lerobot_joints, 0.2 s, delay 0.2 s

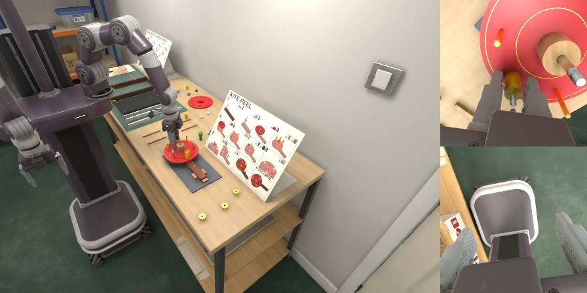R joints -17 16 33 117 0 14 17, 334 -104 100, 0 0 -100, 0 -100 0, 94. L joints 34 25 39 93 1 22 3, 364 392 69, 1 0 -100, 62 -79 1, 27. Torso joints 725. Base. Camera 1203 44 755, -62 46 -64, 59 81 0
{"right_j1.pos": -17.2, "right_j2.pos": 15.9, "right_j3.pos": 33.5, "right_j4.pos": 116.5, "right_j5.pos": -0.2, "right_j6.pos": 14.2, "right_j7.pos": 17.3, "right_grip.pos": 100, "left_j1.pos": 34.0, "left_j2.pos": 25.0, "left_j3.pos": 39.4, "left_j4.pos": 92.7, "left_j5.pos": 1.2, "left_j6.pos": 22.4, "left_j7.pos": 3.1, "left_grip.pos": 28, "t1.pos": 724.6, "forward.pos": 0.0, "left.pos": 0.0, "turn_left.pos": 0.0}

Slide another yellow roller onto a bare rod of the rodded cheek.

{"right_j1.pos": -17.2, "right_j2.pos": 15.8, "right_j3.pos": 33.5, "right_j4.pos": 116.6, "right_j5.pos": -0.2, "right_j6.pos": 14.1, "right_j7.pos": 17.3, "right_grip.pos": 100, "left_j1.pos": 34.2, "left_j2.pos": 20.7, "left_j3.pos": 37.7, "left_j4.pos": 95.0, "left_j5.pos": 1.1, "left_j6.pos": 26.0, "left_j7.pos": 3.3, "left_grip.pos": 28, "t1.pos": 724.7, "forward.pos": 0.0, "left.pos": 0.0, "turn_left.pos": 0.0}
